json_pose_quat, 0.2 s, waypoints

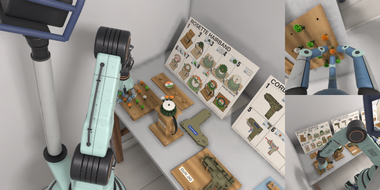R 298 356 854, -1 0 -100, -58 82 0, 27, tips 0 -21 146, 18 11 146, -18 11 146. Base. Camera -145 -451 1959, 36 53 -76, 83 -56 0
{"arm": {"position": [0.298, 0.356, 0.854], "rotation": [0.004, 0.304, -0.953, 0.001], "gripper": 0.027, "thumb": [0.000, -0.021, 0.146], "index": [0.018, 0.011, 0.146], "middle": [-0.018, 0.011, 0.146]}, "base": [0.000, 0.000, 0.000]}

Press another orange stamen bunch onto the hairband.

{"arm": {"position": [0.298, 0.357, 0.849], "rotation": [0.001, 0.304, -0.953, 0.004], "index": [0.019, 0.011, 0.146], "middle": [-0.018, 0.010, 0.146]}}
